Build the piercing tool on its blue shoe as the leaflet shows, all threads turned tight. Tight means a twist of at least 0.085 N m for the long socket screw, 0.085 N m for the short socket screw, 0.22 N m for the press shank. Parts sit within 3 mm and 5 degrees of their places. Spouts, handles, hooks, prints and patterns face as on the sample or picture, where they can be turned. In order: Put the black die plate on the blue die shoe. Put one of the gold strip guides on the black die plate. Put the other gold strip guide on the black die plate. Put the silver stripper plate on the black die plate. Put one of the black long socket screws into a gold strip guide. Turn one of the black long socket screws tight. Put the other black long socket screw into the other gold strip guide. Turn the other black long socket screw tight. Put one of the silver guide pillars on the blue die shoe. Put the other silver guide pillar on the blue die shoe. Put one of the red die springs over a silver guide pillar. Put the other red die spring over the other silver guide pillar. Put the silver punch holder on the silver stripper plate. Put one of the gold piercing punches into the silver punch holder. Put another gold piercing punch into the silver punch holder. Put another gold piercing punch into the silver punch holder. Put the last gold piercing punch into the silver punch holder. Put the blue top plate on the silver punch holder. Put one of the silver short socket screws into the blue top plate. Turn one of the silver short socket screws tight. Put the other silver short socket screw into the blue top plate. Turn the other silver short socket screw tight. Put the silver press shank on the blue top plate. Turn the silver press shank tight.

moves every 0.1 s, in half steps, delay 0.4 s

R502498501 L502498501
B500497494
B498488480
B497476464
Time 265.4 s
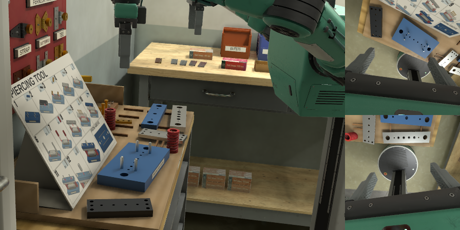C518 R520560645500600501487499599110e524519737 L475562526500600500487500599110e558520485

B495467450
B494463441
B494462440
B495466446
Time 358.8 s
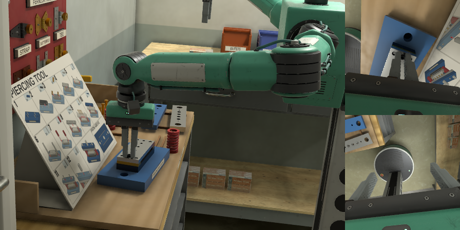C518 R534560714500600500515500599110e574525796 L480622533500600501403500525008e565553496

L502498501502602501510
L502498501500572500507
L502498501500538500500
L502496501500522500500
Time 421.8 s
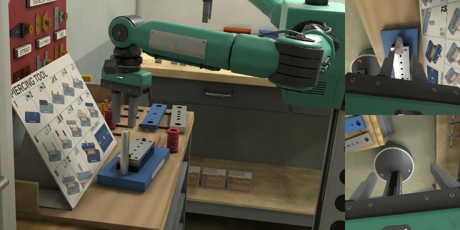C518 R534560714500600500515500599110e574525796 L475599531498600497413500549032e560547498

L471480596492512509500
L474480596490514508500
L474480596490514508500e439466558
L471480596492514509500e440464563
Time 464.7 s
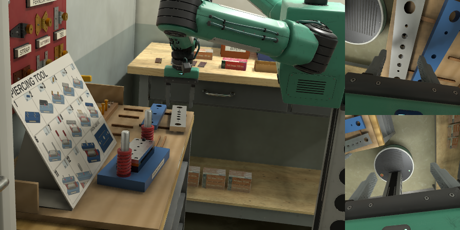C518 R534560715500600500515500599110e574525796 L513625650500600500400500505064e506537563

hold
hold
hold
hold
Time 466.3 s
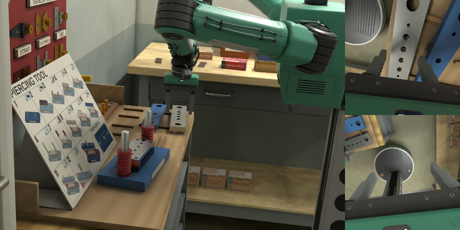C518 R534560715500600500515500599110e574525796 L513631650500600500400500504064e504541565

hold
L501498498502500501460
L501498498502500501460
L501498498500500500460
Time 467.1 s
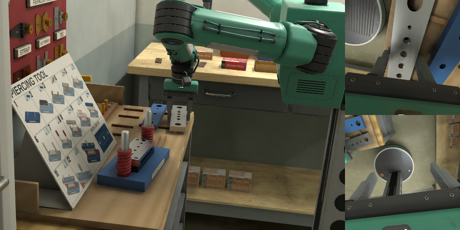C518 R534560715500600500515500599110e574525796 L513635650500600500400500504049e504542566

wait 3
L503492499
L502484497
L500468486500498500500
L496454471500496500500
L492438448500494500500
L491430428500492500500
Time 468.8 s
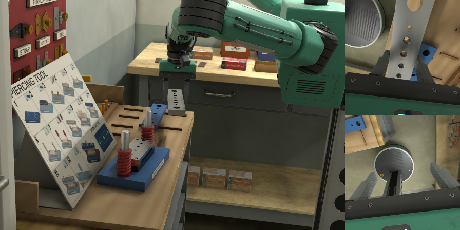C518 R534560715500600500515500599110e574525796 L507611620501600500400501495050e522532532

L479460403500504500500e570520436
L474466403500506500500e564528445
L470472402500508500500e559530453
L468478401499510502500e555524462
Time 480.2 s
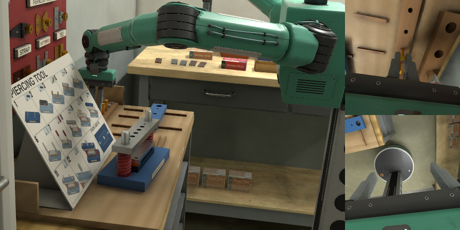C518 R534560715500600500515500599110e574525796 L447622625500600500401500512010e506543557

L550460420
L551456414
L551456411500502500500
L546456411
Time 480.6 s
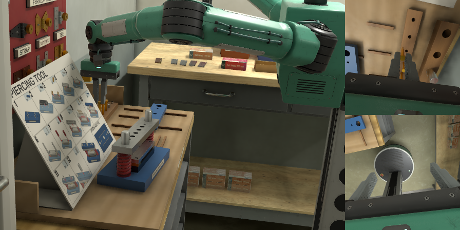C518 R534560715500600500515500599110e574525796 L452614617500600500401500513010e511537547

L542454410
L537456407e561494435
L534458404499500497500
L532464403
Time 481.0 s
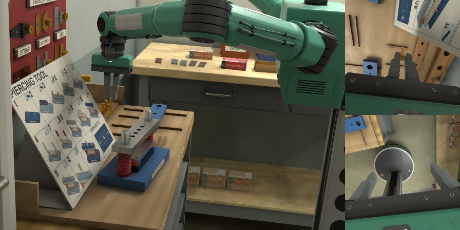C518 R534560715500600500515500599110e574525796 L463605597499600500401499515010e524534528

L530470399
L529478397
L530484399
L531490400498498499500e562524458
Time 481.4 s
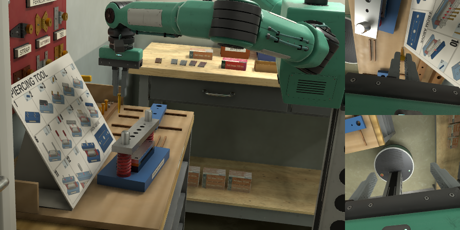C518 R534560715500600500515500599110e574525796 L470596577500600501401500515010e539535513

L530494402e562526462
L527500414499498502500e551526472
L523506434
L515512460498498499500
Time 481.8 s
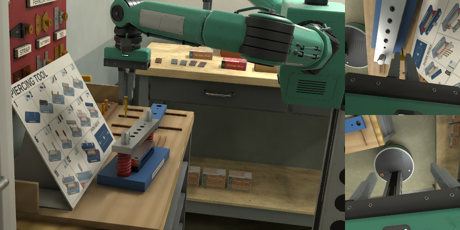C518 R534560714500600500515500599110e574525796 L476593554500600501401500514010e554541502

L507516483
L504512498
hold
hold
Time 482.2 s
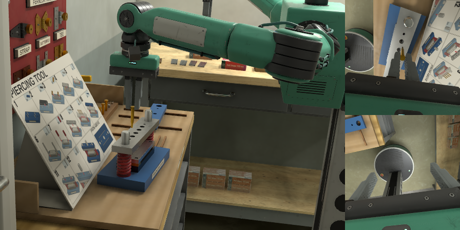C518 R534560714500600500515500599110e574525796 L481594538500600500401500513010e564547497

hold
L502496501
hold
L502496504
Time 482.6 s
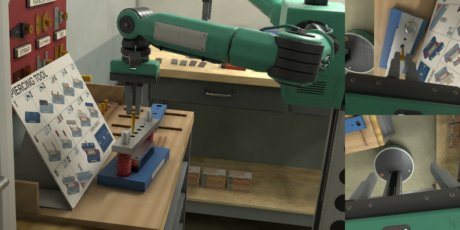C518 R534560714500600500515500599110e574525796 L481596538501600500401501512010e564547496

L501496506
hold
hold
hold
L502500501
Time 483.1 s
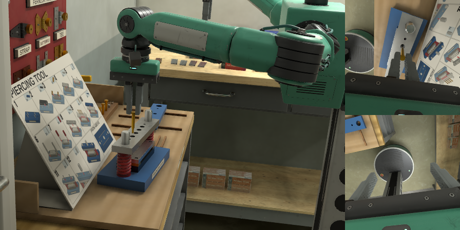C518 R534560714500600500515500599110e574525796 L481596538501600500401501513010e564547497

L503504502497500501500
L503506502494500501500
L501508503
L501508503
L503508502
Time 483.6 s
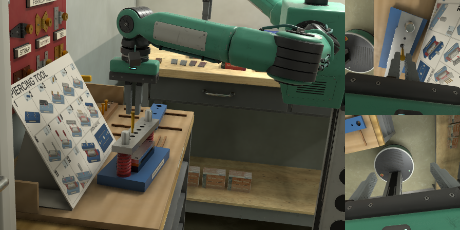C518 R534560714500600500515500599110e574525796 L481597538501600499401501512010e564547497

L504508501
L503508499
L502508501
L502510501
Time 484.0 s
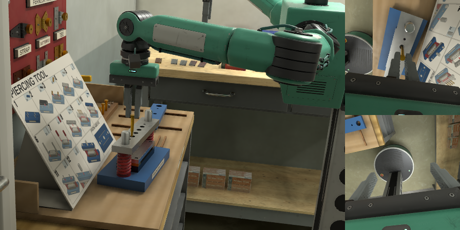C518 R534560714500600500515500599110e574525796 L481599539500600498401501512010e563547497

L502514501
L502516501
L502518501
L503520499
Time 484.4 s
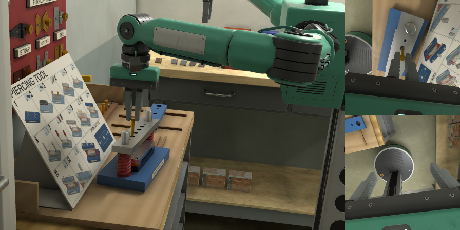C518 R534560714500600500515500599110e574525796 L481600539500600497401501512010e564548497

L501522498
L501522498
L503522499
L503522499
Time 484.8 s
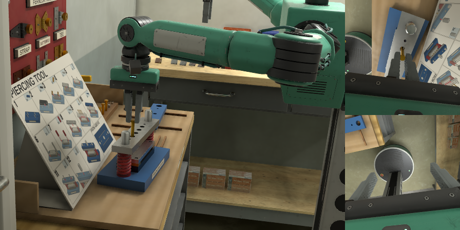C518 R534560715500600500515500599110e574525796 L481602539500600497401500512010e563548497

L503522499
L503522499
L502522501
L502522501
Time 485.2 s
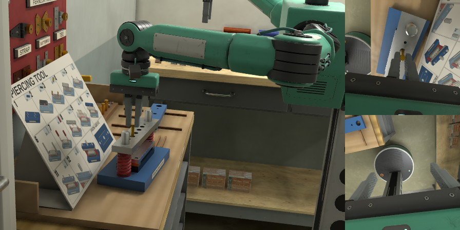C518 R534560715500600500515500599110e574525796 L481605538500600497401500512010e564549497

L502522501
L502522501
L502522501
L502522501
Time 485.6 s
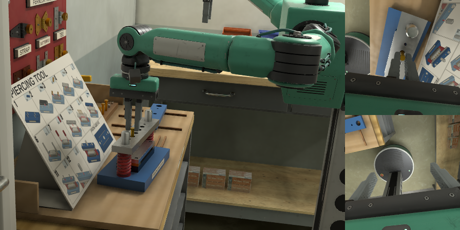C518 R534560715500600500515500599110e574525796 L481607538500600497401500512010e563549497

hold
L502514501
hold
L500498500500500500500
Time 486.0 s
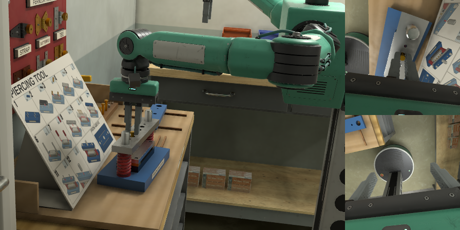C518 R534560714500600500515500599110e574525796 L481609538500600497401500512010e563549497

L502498501
hold
hold
hold
hold
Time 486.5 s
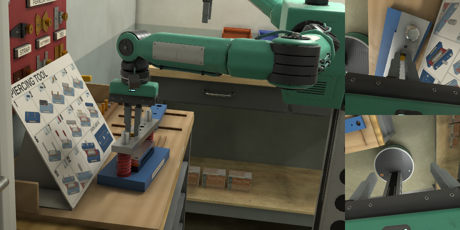C518 R534560714500600500515500599110e574525796 L481610538501600497401501512010e563550497

L503492502
L503488502
L503486502
hold
hold
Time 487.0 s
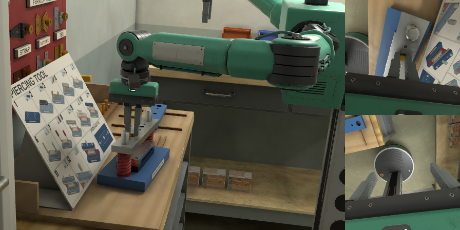C518 R534560714500600500515500599110e574525796 L481610538500600497401501512010e564550497

hold
L501486503
L501478503501500498500
L501474503
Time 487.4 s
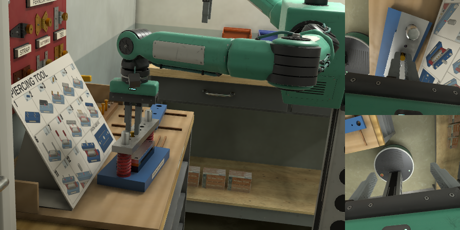C518 R534560714500600500515500599110e574525796 L481609538500600497401501512010e564550496

L501476503
L502482501498500499500
L502486501
hold
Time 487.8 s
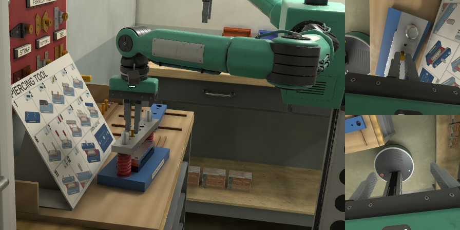C518 R534560714500600500515500599110e574525796 L481606538501600498401501512010e563549497

hold
L502498501
L502502501
L503508499
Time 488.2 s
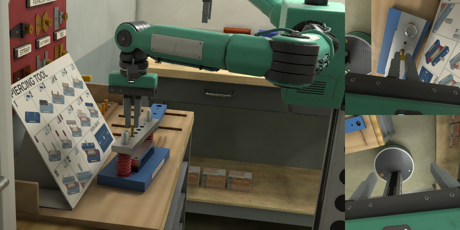C518 R534560714500600500515500599110e574525796 L481604538502600498401502512010e563549497

L503516499
L503522499
L503526499
L503528499
L503530499
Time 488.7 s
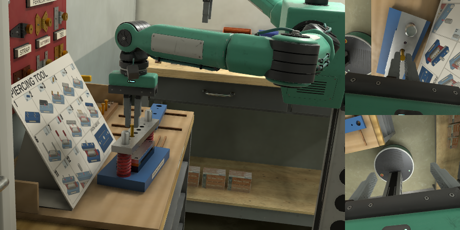C518 R534560715500600500515500599110e574525796 L481604538502600497401502512010e563549497

L503528499
L503526499
hold
hold
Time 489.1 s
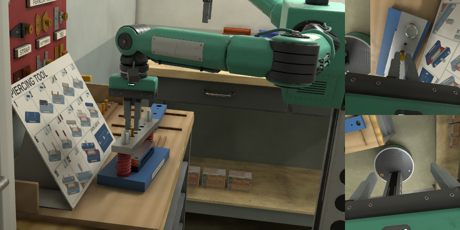C518 R534560715500600500515500599110e574525796 L481607538502600497401502512010e562549497

hold
L503502499
L503490499
L503488502
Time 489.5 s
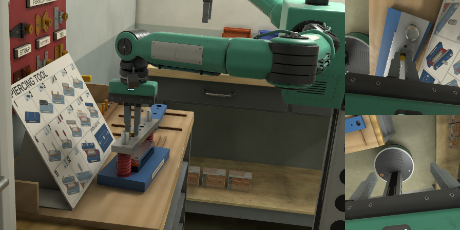C518 R534560715500600500515500599110e574525796 L481609538502600497401502512010e562550497

hold
L503490502
hold
L502492501500500500500
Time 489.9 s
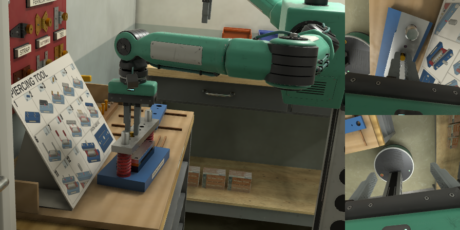C518 R534560714500600500515500599110e574525796 L481609538502600498401503512010e563550497

hold
L503490502
L503482502
L503474502
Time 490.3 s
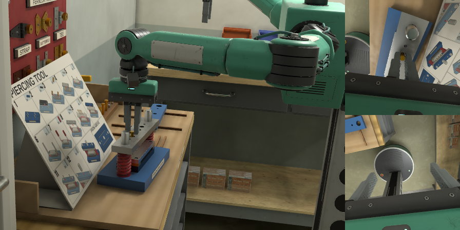C518 R534560714500600500515500599110e574525796 L481609538502600498401502512010e563550497

L502472501
L501476503
hold
hold
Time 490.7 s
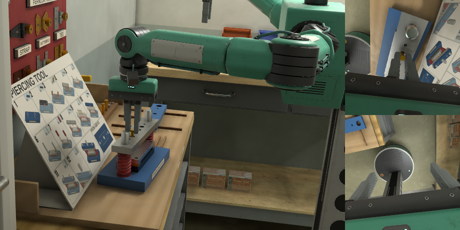C518 R534560714500600500515500599110e574525796 L481606538502600498401502512010e563549497

hold
L504498501
L503504499
L503510499500500500500
